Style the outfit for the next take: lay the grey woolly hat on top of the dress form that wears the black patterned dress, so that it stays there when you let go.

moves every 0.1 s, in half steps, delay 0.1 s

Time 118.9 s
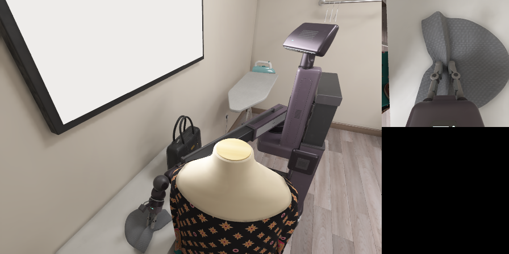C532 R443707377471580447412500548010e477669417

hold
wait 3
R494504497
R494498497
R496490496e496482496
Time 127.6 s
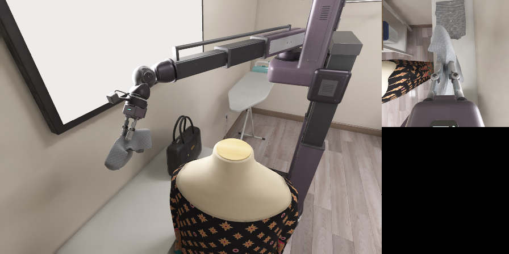C532 R446582376465575443414497550009e483546418

R549460492476510519500
R559454493474510522500
R572450494471510522500
R579450495469510520500
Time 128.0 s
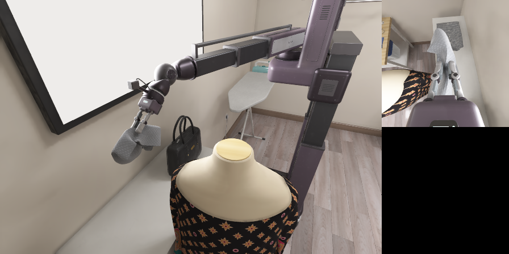C532 R461572374449554433419495558009e502545422

R585448498471508519500
R589450499472506518500
R585454501473504513500
R575462500476502510500
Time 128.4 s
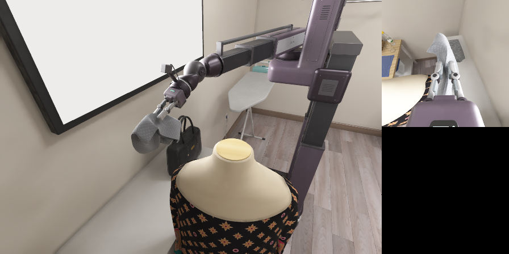C532 R477563374442536427421498561009e524545427

R557474502483502506500
R541482501489500506500
R520490500494500503500
R506498500
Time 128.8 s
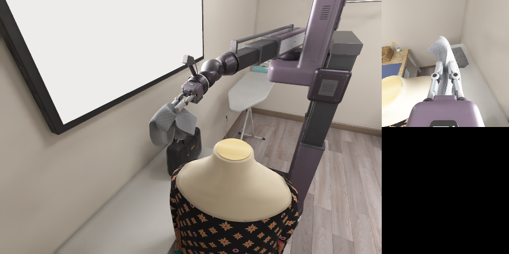C532 R487559374440527424421500562009e533545429

hold
hold
hold
hold
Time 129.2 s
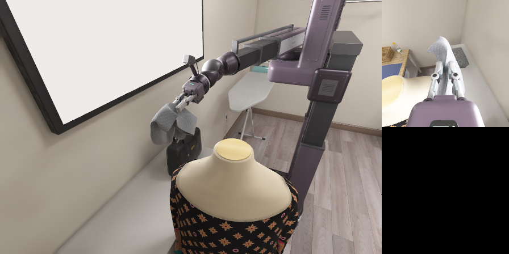C532 R487559374441528424421500562009e533545428

hold
R499500501497502500500
hold
hold
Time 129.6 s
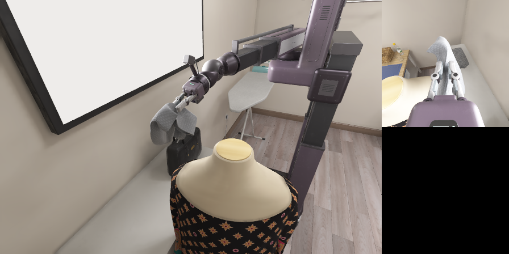C532 R486559374440527425422500562009e533546429

hold
hold
hold
hold
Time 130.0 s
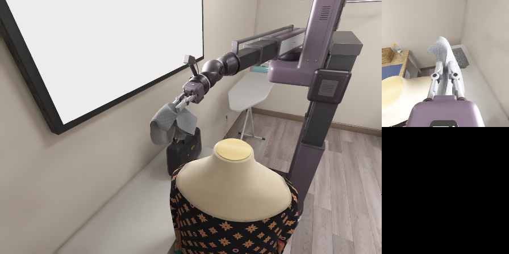C532 R487559374440527425422500562009e533546429

hold
hold
hold
hold
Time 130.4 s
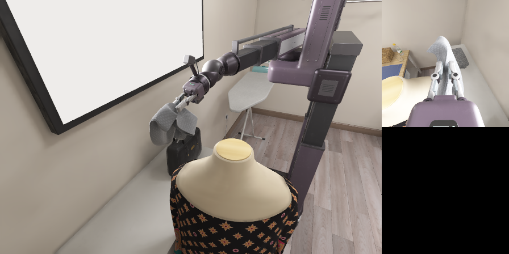C532 R487559374440527425422500562009e533546429

hold
hold
R515500490500498500500
R533500477501496499500
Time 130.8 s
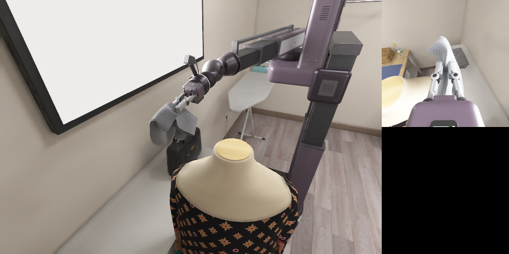C532 R488559373441527424421500562009e534546428

R552502466501494499500
R561502459501490499500
R568504455501488499500
R570504453501490499500
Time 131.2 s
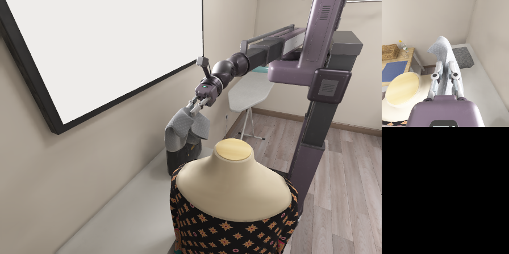C532 R500560365446529421418500557009e543546422

R570504453501490499500
R568504455501488499500
R568506457503488497500
R566508460503488497500
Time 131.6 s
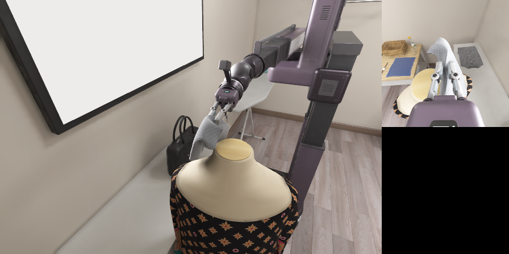C532 R515561355452531418414500550009e553546415

R561512462506488497500
R557518463510488496500
R547524471513490493500
R541528478514490491500
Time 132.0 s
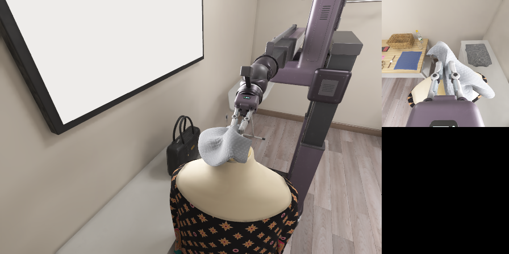C532 R527564348460538417410500544009e560546409

R529528484515490493500
R521528490518492493500
R514528494518494493500
R510526496517494491500
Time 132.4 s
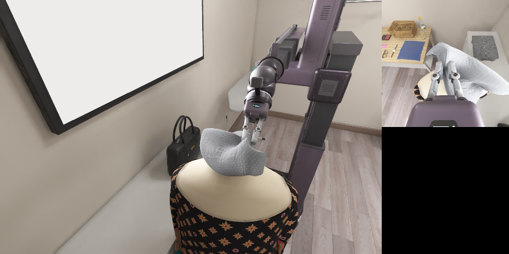C532 R532570345466551421408500539009e562546405

R506522497513496493500
R504518498510496496500
R503510500507496498500
hold
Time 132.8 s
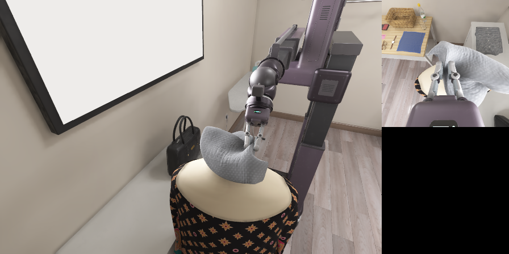C532 R533574345470558424407500536009e561546403

hold
hold
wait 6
R499500501500500500529
hold
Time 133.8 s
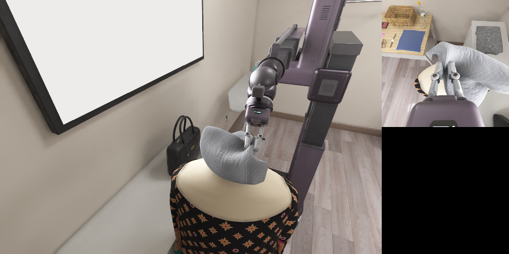C532 R533574345470558424407500536014e561546403

hold
hold
hold
R500500500
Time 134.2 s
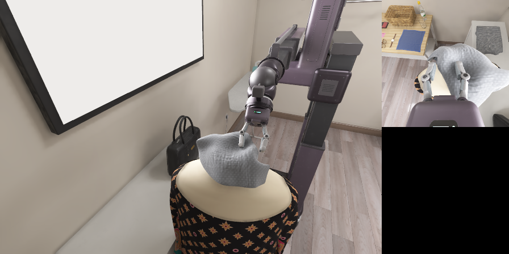C532 R533574345471558424407500536038e561546403

R500498500497500500500
R503490503493502502500
R504480510487504505505
R510468518482504507500
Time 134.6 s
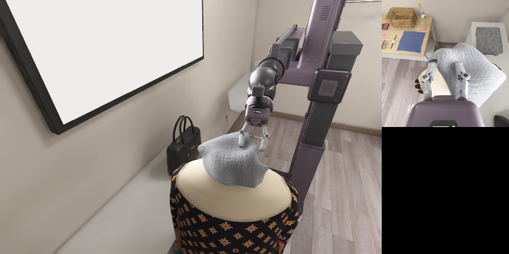C532 R534573345469555422407500537038e562546405

R516460527476504510511
R524452542472506512500
R532452556471506513510
R540456571475504512500
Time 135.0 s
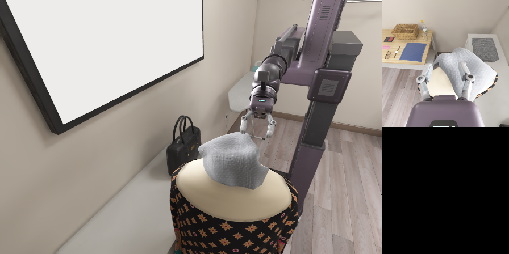C532 R538564352463538415408500540051e570546417

R543466577482504507505
R540478571487502505500
R534488560
R525496543
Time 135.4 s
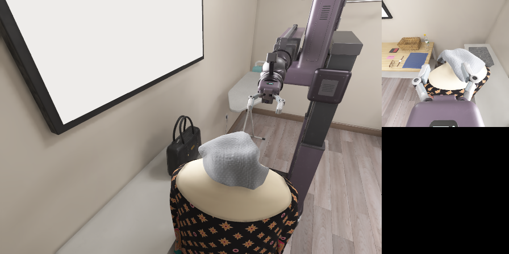C532 R547558368459525412409500542059e580546433

R516496529
R507498515
R502500504500500500500
hold
